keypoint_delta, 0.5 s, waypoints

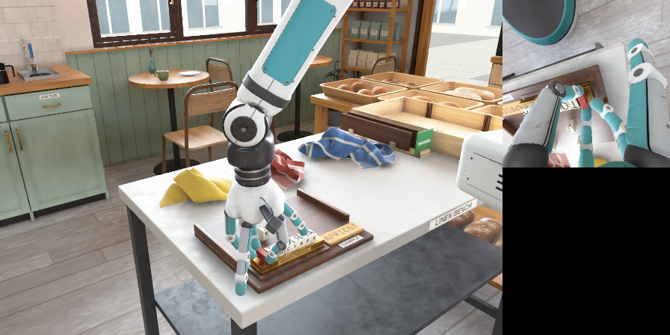R 8 435 644, 7 100 5, -79 2 61, 22, tips 0 -20 147, 94 -31 143, 9 12 144, -13 18 147, -96 -31 142. Base. Camera 489, -1 39 92, 100 2 0

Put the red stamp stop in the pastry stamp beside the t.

R498502498501500506508500501t500500499i500500500m500500500r500500499l500500500 B500499500
